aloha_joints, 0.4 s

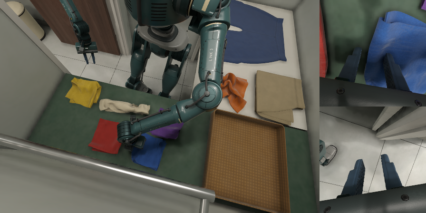R joints 25 86 -89 124 14 -35 34, 239 -355 737, 31 7 -95, 69 -70 17, 29. L joints 75 26 -103 70 75 -69 -118, 546 179 796, 8 11 -99, -21 97 9, 38. Torso joints 420. Base. Camera 575 290 1530, -33 -13 -93, -48 88 5
[1.314, 0.448, -1.793, 1.224, 1.312, -1.212, -2.054, 0.35, 0.438, 1.504, -1.562, 2.166, 0.236, -0.607, 0.591, 0.26, 0.420, 0.000, 0.000, 0.000]

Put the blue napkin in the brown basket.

[1.307, 0.448, -1.793, 1.220, 1.308, -1.206, -2.056, 0.31, 0.438, 1.504, -1.562, 2.166, 0.238, -0.608, 0.590, 0.26, 0.420, 0.000, 0.000, 0.000]
